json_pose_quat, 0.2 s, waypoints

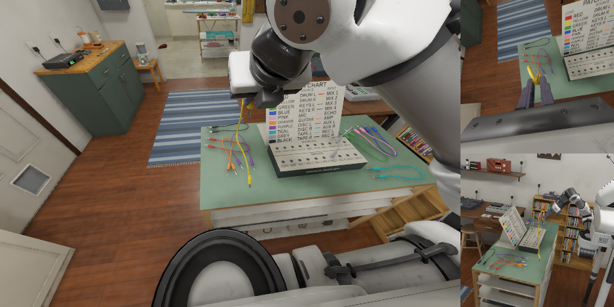R 542 -92 1189, 66 0 -75, 1 -100 1, 13. Base. Camera 248 -9 1356, 66 -8 -75, -12 -99 0
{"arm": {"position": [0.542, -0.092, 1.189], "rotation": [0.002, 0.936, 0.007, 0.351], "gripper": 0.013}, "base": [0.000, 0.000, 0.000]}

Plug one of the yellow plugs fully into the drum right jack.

{"arm": {"position": [0.542, -0.092, 1.190], "gripper": 0.000}, "base": [0.000, 0.021, 0.000]}
